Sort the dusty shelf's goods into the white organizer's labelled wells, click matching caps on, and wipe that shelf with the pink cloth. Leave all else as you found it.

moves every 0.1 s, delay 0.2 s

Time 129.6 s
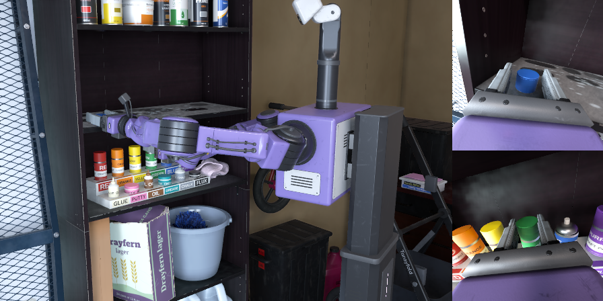C513 R428599717427498568568500573041e540578715 L397560650421487560560500580062e471556542

R500498500499500499500
R501495499
R501494499
hold
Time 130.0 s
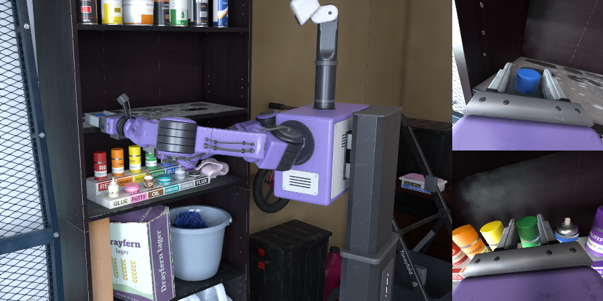C513 R428599717427499568568500573041e541577716 L395561651421488560560500580062e471556541

hold
hold
hold
hold
L501500500
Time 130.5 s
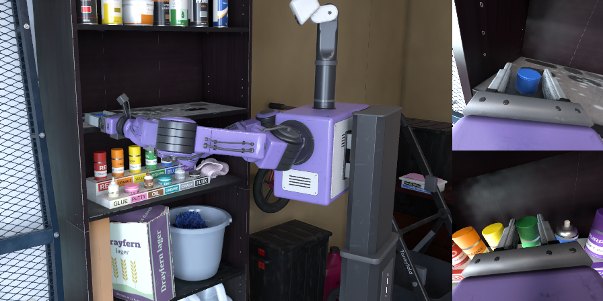C513 R428597717427499568568500573041e541576716 L395561651421488560560500580062e471556541

L502499499
L504498498
L505498498
L504498498
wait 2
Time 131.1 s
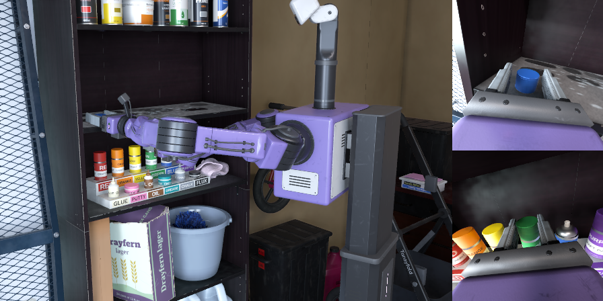C513 R428597717427499568568500573041e541576716 L396560651421488560560500580062e471556541

hold
R501502500
R501505500
hold
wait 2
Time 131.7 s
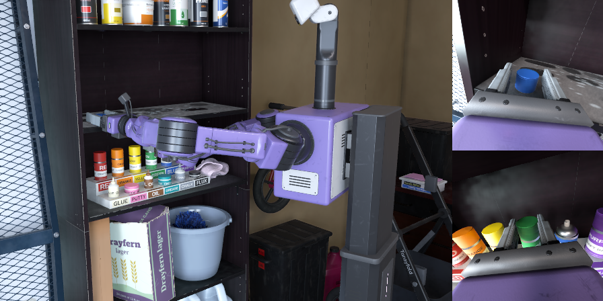C513 R428598717427499568568500573041e541577716 L397560651421488560560500580062e471556540

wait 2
R501500499500500500514 L501500500500500500460
L501500500500500500460
L501500500500500500460
L500500500500500500490
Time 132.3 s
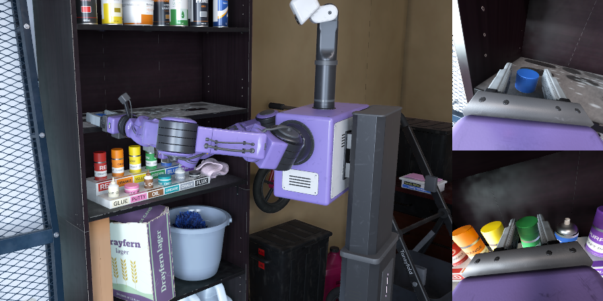C513 R428599717427499568568500573055e541577716 L397560651421488560560500580044e471556540

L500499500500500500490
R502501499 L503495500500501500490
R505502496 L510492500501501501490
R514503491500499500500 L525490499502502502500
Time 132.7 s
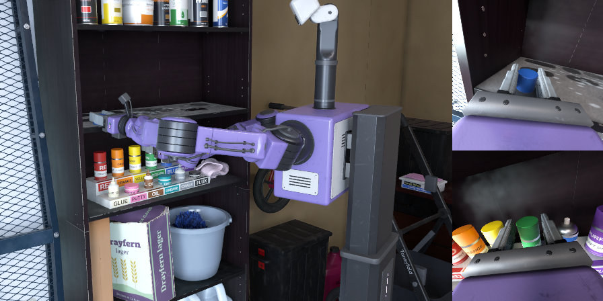C513 R428599717427499568568500573055e541577716 L397560651421488560560500580038e471556540

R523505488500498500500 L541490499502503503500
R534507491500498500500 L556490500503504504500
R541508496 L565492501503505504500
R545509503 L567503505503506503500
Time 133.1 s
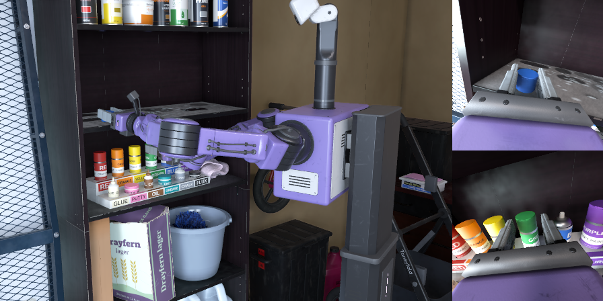C513 R435600714426499567567500574055e543576720 L409556650423484562563500578040e474556536

R546509508 L564515510502506503490
R546509510 L556530519502506502490
R546510511e526496524 L548540528501506502490
R546510511e526497522 L539546537501506501500
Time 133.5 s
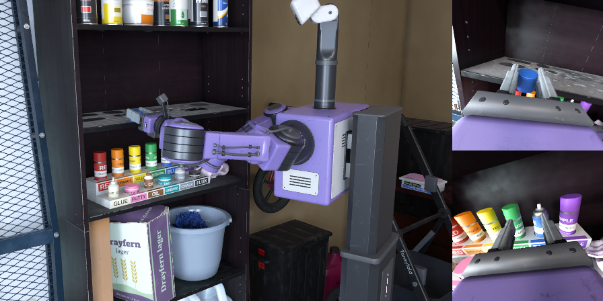C513 R451603715425499566566500575055e551573729 L431560653428480567568500573038e475558534

R546510511e526498520 L532545545501506501500
R545509511500501500500 L523540553501506501500
R544509510 L517533559501506501500
R543509510 L511525564501506501500e485511566
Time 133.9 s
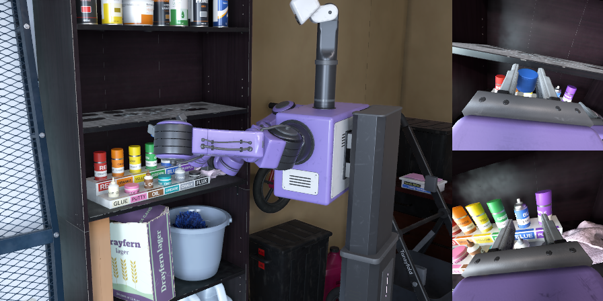C513 R465606718425499566566500575055e558572735 L443574665433478571572500569038e469559545

R543509510500501500500 L508521566501505501500
R543508510 L506517567501505501500
R543508510 L505517566501505501500
R542508509500501500500 L504516566501505501500
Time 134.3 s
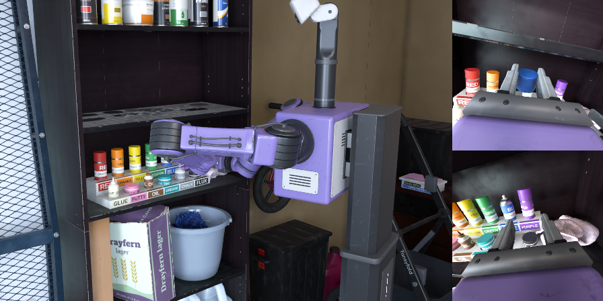C513 R482610722426500567567500574055e570570742 L447584690439475575577500563038e463564574

R540508509 L504516563501505501500
R533507507 L504513553501504501500
R525505506500501500500 L503510540501503500500
R515503503 L501506524500502500500
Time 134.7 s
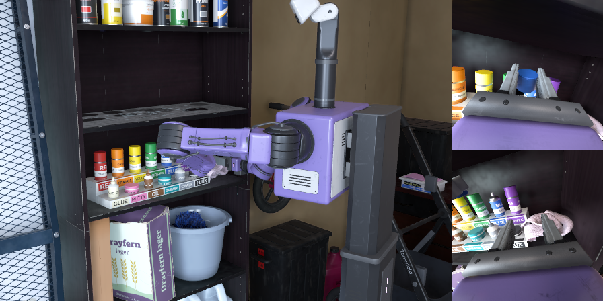C513 R495612725426500567567500574055e577569745 L448589711443473578581500559038e465568591

R509501501 L499503513
L498501504500501500500
hold
hold
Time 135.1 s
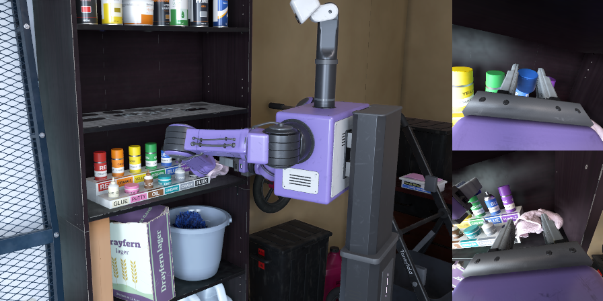C513 R501613726426500568568500574055e582570747 L449591720445472579582500557038e468571600

hold
R500500500
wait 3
L500499500
R500500500
hold
hold
L495500506
L491500513
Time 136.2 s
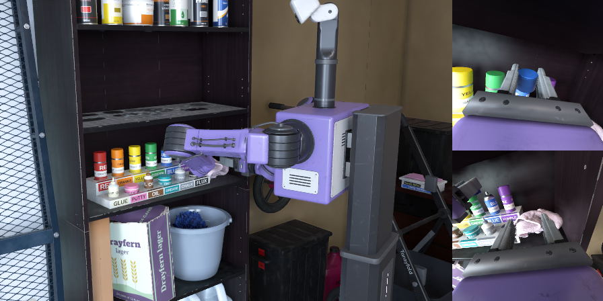C513 R501613726427500568568500573055e583570747 L449591720445472579582500557038e468571601

L488500517
L489501517
L489500515499500500500
L490500513
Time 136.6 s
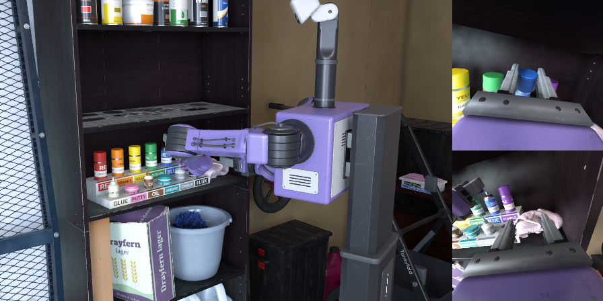C513 R501613726427500568568500573055e583570747 L446591723445472579582500557038e469572603

L491503512497500498500
L492508511494500496500
L494512510491500494500
L496512507490500493500
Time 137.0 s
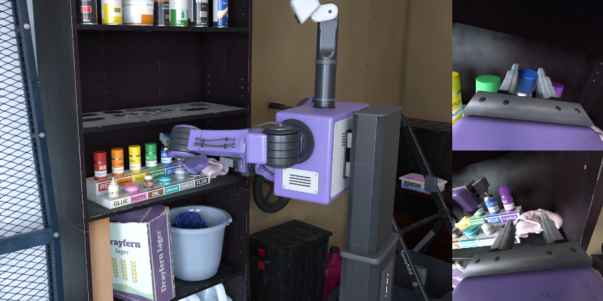C513 R501613726427500568568500573055e583570747 L443591728445473579582500557038e472573607

L498511503492500494500
L499510501
L500511500497500498500
L500514500
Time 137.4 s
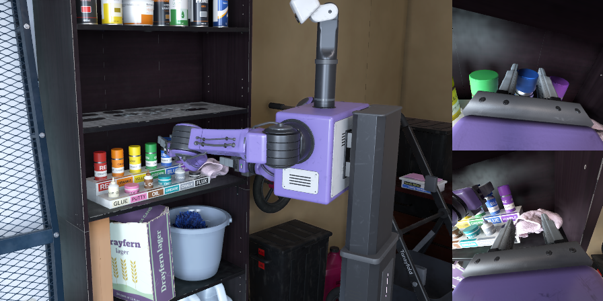C513 R501614726427500568568500573055e583570747 L441596731443487581582500557040e472572608

L500515500497500498500
L500519499496500497500
L501523499
L500527499495500496500
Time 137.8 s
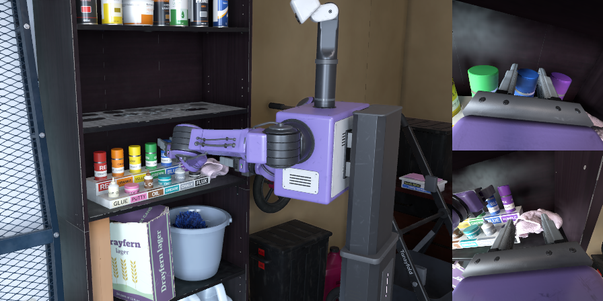C513 R501613726427500568568500573055e582569747 L441597731443488581582500557041e473573609

L501527500
hold
hold
L501526499494501496500
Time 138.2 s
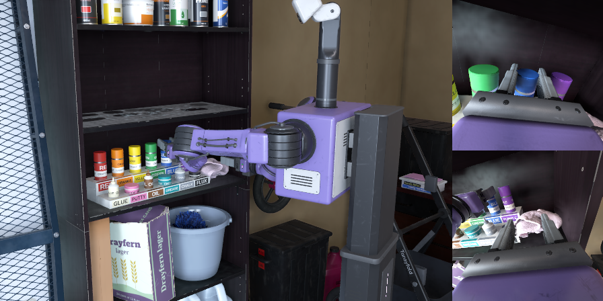C513 R502613725427499568568500573055e582570747 L441598731443488581582500558041e473573610

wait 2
L501519500495501497500
L501512500497501498500
L501504500498501499500
L501498499499500500500
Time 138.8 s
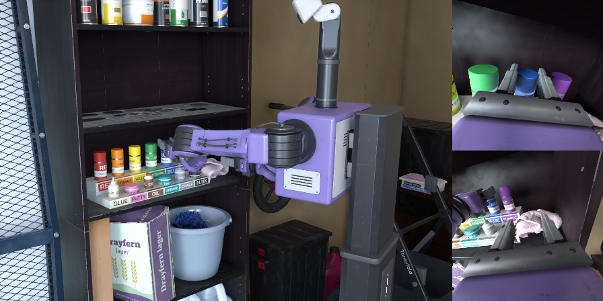C513 R501613725427499568568500573055e582570747 L441598731443487581582500557041e473573609

L501496499
L501495499500500500500
hold
L500497499
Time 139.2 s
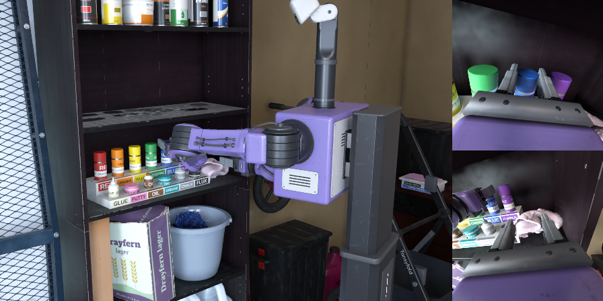C513 R501614726427500568568500573055e583570747 L441597731443488581582500557041e472572608

hold
hold
hold
L501502500
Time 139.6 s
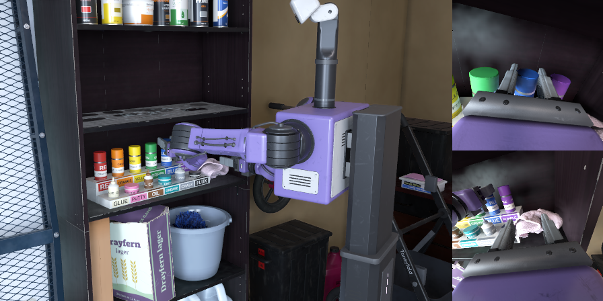C513 R501613726427500568568500573055e583570747 L441596731443488582582500557041e472572608

L501505500
hold
hold
hold
L500500499500500500514
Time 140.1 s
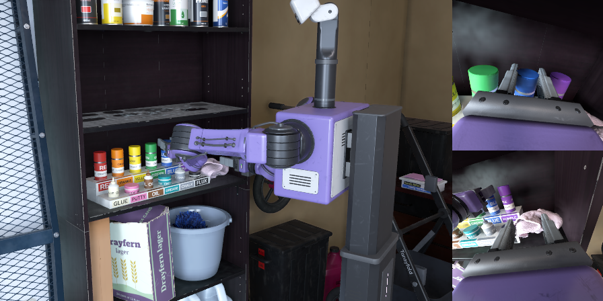C513 R501613726427500568568500573055e583570747 L441598731443488582582500557041e472572609

hold
hold
hold
L501501499
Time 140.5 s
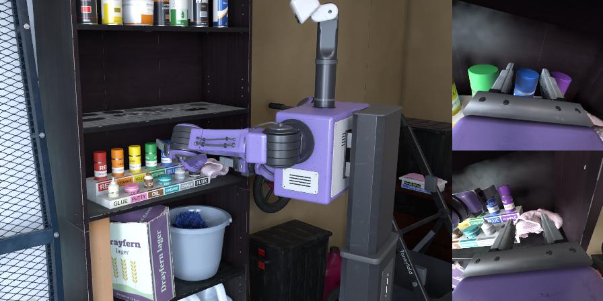C513 R501613726427500568568500573055e583570747 L441598731443488582582500557055e472572609

R502501500 L506503492498498498500
R504501499 L513506481495496496500
R508502498e505505501 L520509465492493494500
R510502497 L525512452489490492500
R512503497 L528515442487488490500
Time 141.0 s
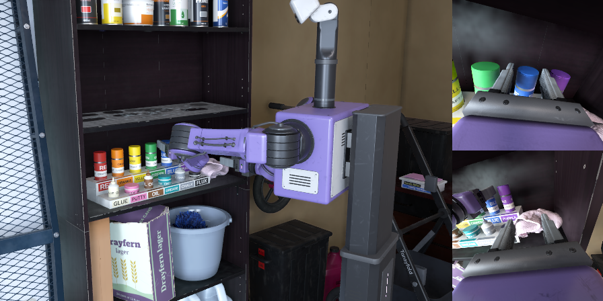C513 R501614726427500568568500573055e583570747 L442599729442491581581500559055e471571607

R512503497 L529516438487487488500
R513503496 L529518437487486487500
R513504497 L529517437487486487500
R512504497 L529517437488486486500
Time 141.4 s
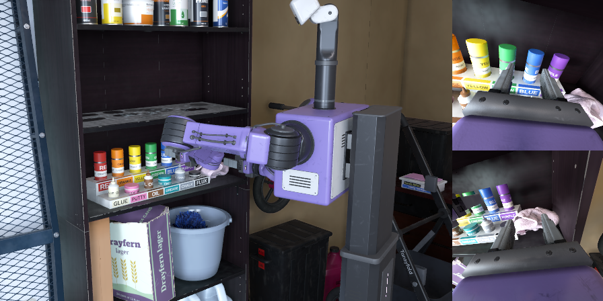C513 R505615725427500568568500573055e585571747 L452603710432509573573500568055e467564597

R512503498 L528517439489487486500
R510502498 L524515449491488488500
R508502498 L518511461493491491500
R504502498500499500500 L511507475495494494500
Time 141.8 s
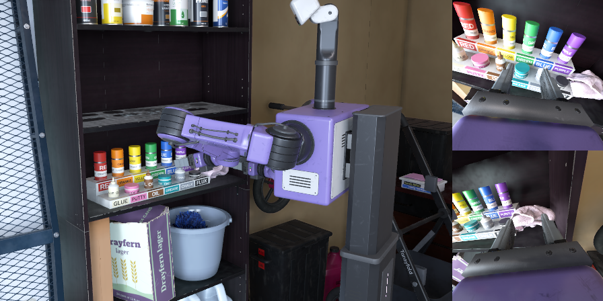C513 R509616724426500568568500574055e587572748 L462609688425530559561499579055e466557590

L506504486
L502502494
hold
L500500500500499500500
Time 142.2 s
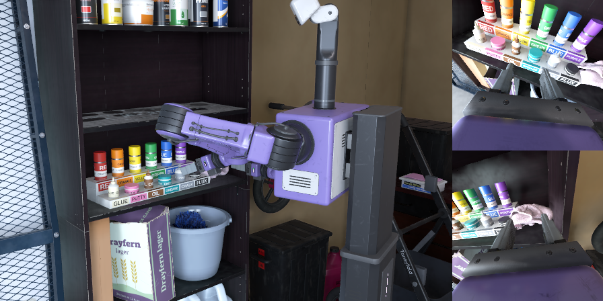C513 R511617723426500567567500574055e588572748 L467612677423540550554500584055e466555587

hold
hold
B500500499
B500500492
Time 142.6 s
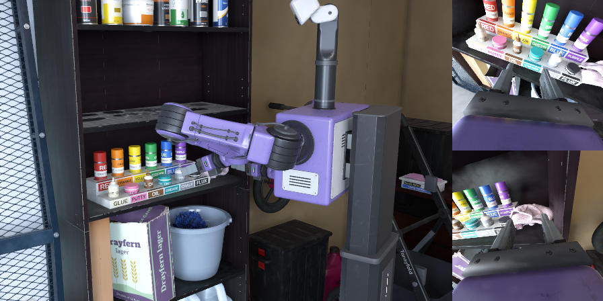C513 R511617723426500567567500574055e588572748 L467612677423540549554500584055e466555588

B500500477
R501500501 B500500459
R502500502 B500500444
R503500502 L502500502 B500500433
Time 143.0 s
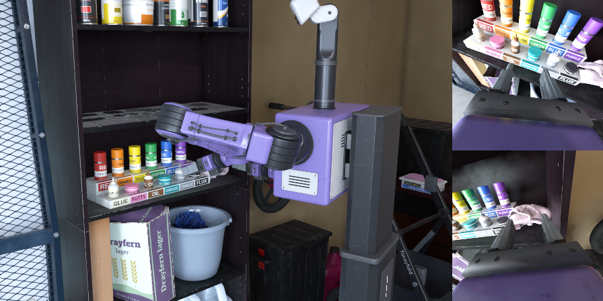C513 R514616724427500569569500573055e591572748 L468612679424540551555500583055e465555590

B500500426
R501500500500501500500 B500500423
B500500425
B500500430
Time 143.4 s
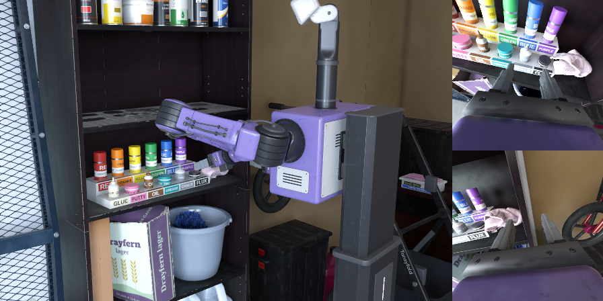C513 R534617735440500580580500560055e614572744 L482612698434540563569500572055e463555611

B500500440
B500500453
R499499499 B500500469
hold
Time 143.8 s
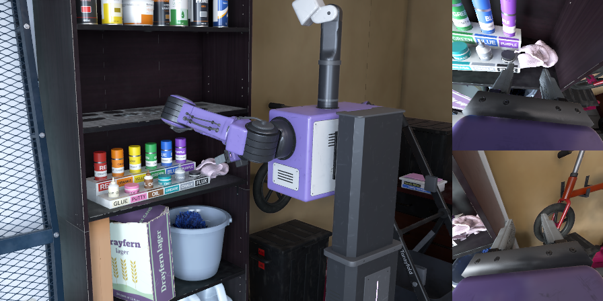C513 R559617743458500591591500542055e638573736 L500612717447540575582500558055e464555635

R497499499500499500500 L498500499
hold
hold
hold
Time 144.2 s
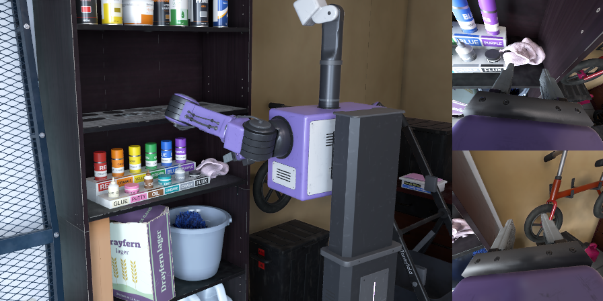C513 R565616743463500593593500537055e645572733 L505612721451540578585500553055e465555641

hold
L496501508500499500539
L490502517499497499500
L483503529499495499500
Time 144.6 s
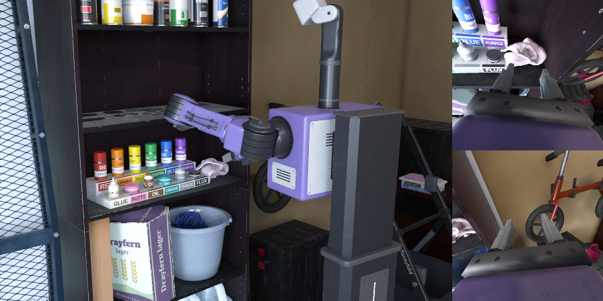C513 R565616743462500593593500538055e645572733 L505612721451540577585500553055e465555641

L479504536499493499500
L477504541499493499500
L476505543498493499500
L475507542497493498500
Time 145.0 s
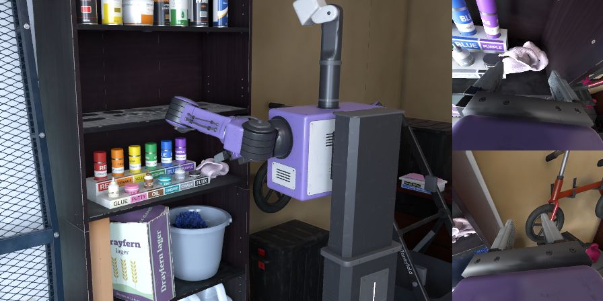C513 R565616743462500593593500538055e645572733 L499613731447542574581500559094e467558644

L475511541496494496500
L475519536493497494500
L476525531491499491500
L482531521490500491500
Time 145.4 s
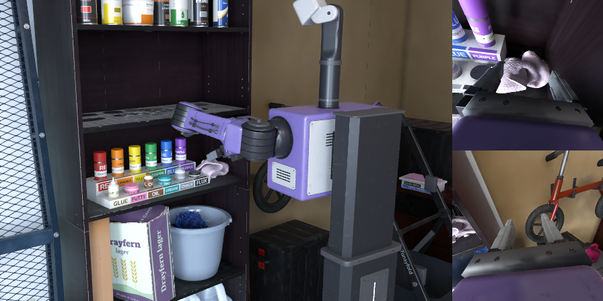C513 R565616743462500593593500538055e645572733 L491616746442546567576500565094e471564649

L488534512490500491500
L495534504492500493500
L499531501493501494500
L501525500495501495500
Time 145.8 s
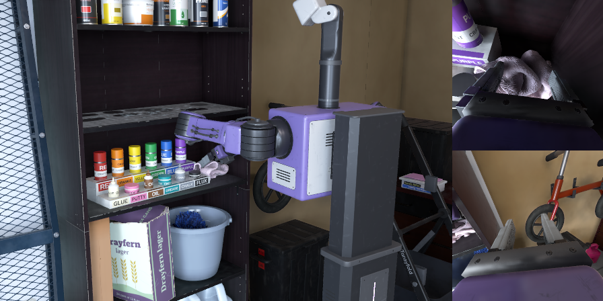C513 R565616743462500593593500538055e645572733 L485626753447558561575500566094e472570651

L500518500496500496500
L500514499
hold
hold
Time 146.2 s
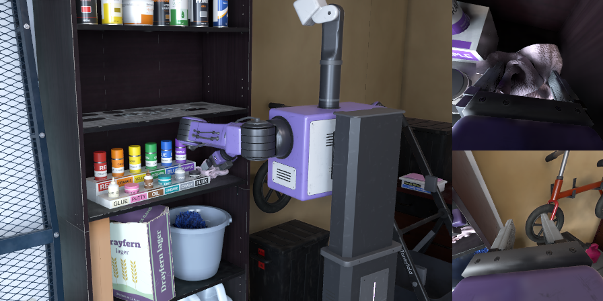C513 R565616743462500593593500538055e645572733 L484633753450565557576501565094e473574652

hold
hold
L500512500499500497500
L500512500499500497490
L500511499499500497490
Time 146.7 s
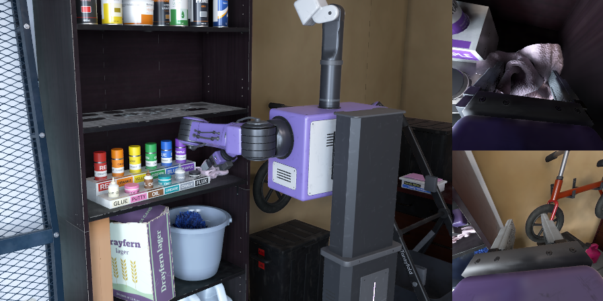C513 R565616743462500593593500538055e645572733 L484633753450565557576501565094e474574652

L500511499499500497490
L501511499499500497490
L501511499499499497490
L502510498499499497490
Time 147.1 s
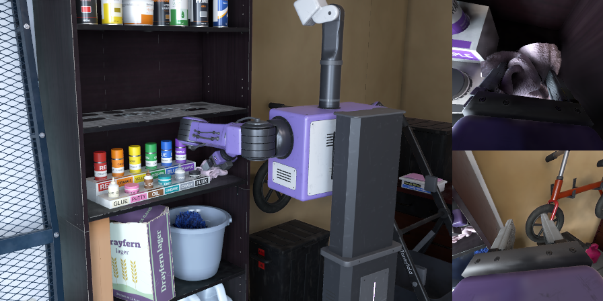C513 R565616743462500593593500538055e645572733 L484633753450565557576501565075e473574652

L502510498499500497490
L502510498499500498490
L502510498499500498490
L502509498499500498490
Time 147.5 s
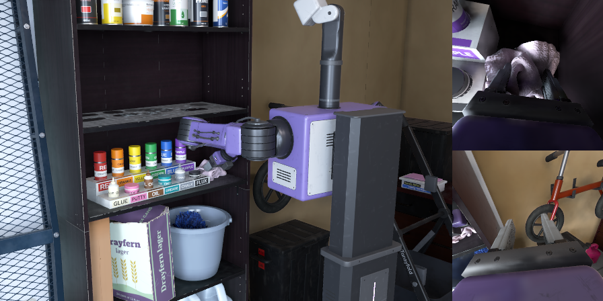C513 R565616743462500593593500538055e645572733 L485633753450566557576501565057e473573652

L501504498500500499490
L501495498502500501490
L501484498504500504490
L502471497507500506490
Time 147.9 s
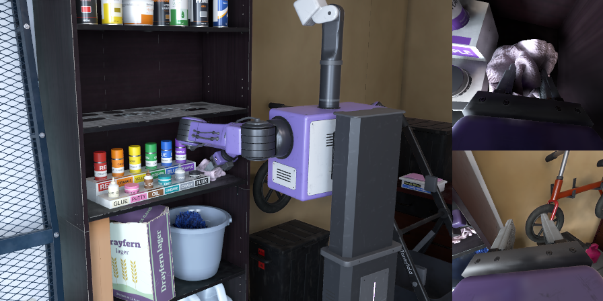C513 R565616743462500593593500538055e645572733 L485633752451565558576500565039e473573651

L506463493510499508490
L511462487511499509490
L513469484510499509490
L512477486508500507490
